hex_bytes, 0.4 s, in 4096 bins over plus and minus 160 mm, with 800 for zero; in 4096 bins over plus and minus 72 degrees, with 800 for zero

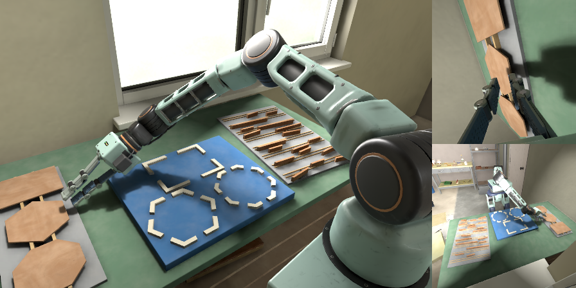R -344 556 583, -69 54 -49, 44 84 31, 22. Base. Camera 620, 2 55 83, 100 -4 0

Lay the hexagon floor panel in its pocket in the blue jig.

80283A839800800800D71800800800
